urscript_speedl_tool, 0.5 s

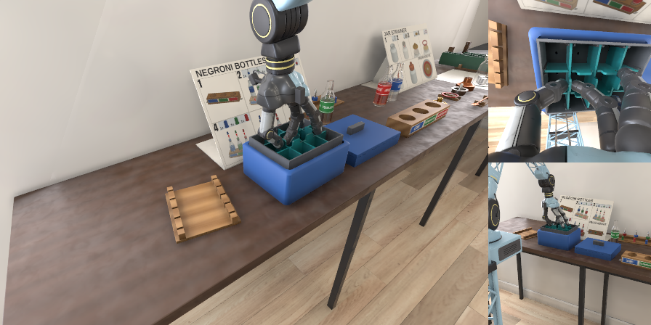R 89 320 570, 10 99 9, 80 -13 58, 3, tips 0 -14 175, 30 95 176, 0 12 178, -30 95 176. Camera 452, -2 56 83, 100 3 0

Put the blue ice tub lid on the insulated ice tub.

speedl(in_tool([0.001, 0.006, -0.031, 0.00, 0.00, 0.00]), a=5)
rq_move(228)
set_thumb([0.000, -0.009, 0.002])
set_index([0.000, 0.056, -0.035])
set_middle([0.000, 0.011, 0.001])
set_ring([0.000, 0.056, -0.036])
